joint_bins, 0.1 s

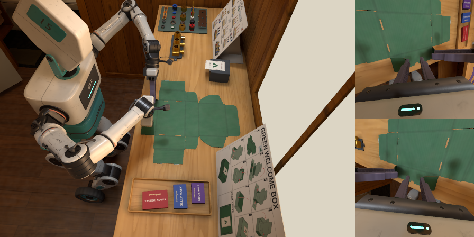R joints 120 36 -111 107 -51 56 54, 415 -23 82, -3 49 -87, 6 -87 -49, 35. L joints 121 49 -110 115 -58 58 63, 407 79 83, 4 -49 -87, 6 -87 49, 35. Torso joints 246. Base. Camera 595 -702 1029, -4 58 -81, 99 11 2

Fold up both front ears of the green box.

129 125 127 114 127 141 120 83 129 125 127 115 128 141 120 84 128 128 128 128
